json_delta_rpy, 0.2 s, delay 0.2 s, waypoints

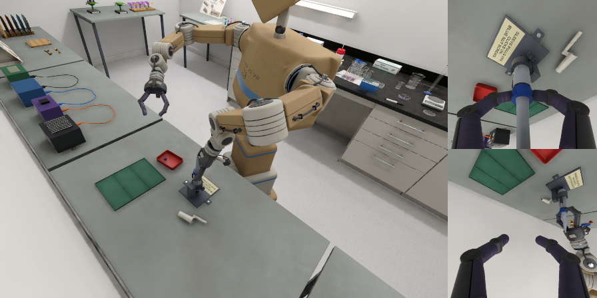R 504 -43 279, 26 83 -50, -95 30 0, 46, tips 0 -32 146, 0 31 146. L 385 196 128, 34 -15 -93, 42 91 0, 26, tips 0 21 130, 0 -21 130. Base. Camera 540 752 808, -31 -66 -68, -93 35 9

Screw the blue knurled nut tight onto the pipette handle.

{"right": {"position": {"x": -0.3, "y": 0.0, "z": 0.2}, "rotation": {"roll": 0.2, "pitch": -0.2, "yaw": 0.1}, "thumb": {"thumb_x": 0.0, "thumb_y": 0.2, "thumb_z": -0.6}, "index": {"index_x": 0.0, "index_y": -0.6, "index_z": 0.1}}, "left": {"position": {"x": -3.3, "y": -1.0, "z": -0.4}, "rotation": {"roll": -0.3, "pitch": -0.3, "yaw": -56.5}, "grip": 0.09, "thumb": {"thumb_x": 0.0, "thumb_y": -8.0, "thumb_z": -4.0}, "index": {"index_x": 0.0, "index_y": 15.5, "index_z": -7.6}}, "base": {"forward": 0.3, "left": -0.3, "turn_left": 0.0}}
